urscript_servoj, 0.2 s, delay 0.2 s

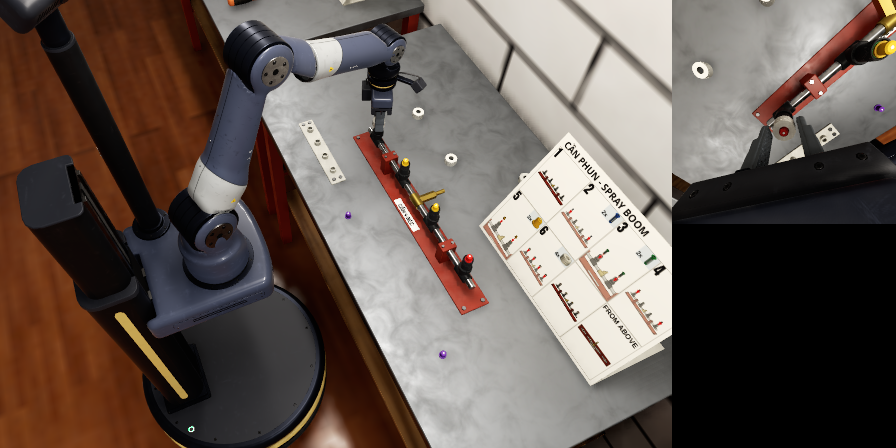R joints -16 35 74 0 71 -139, 533 139 122, 0 0 -100, -42 -91 0, 37. Torso joints 473. Base. Camera 57 -695 1130, 22 50 -84, 92 -40 0
servoj([-0.2868, 0.6115, 1.2908, -0.0029, 1.2392, -2.4183])
rq_move(168)
set_torso([0.473])
set_base([0.000, 0.000, 0.0000])

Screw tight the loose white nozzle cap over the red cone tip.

servoj([-0.2879, 0.6103, 1.2914, -0.0056, 1.2377, -2.4196])
rq_move(214)
set_base([0.000, 0.000, -0.0004])
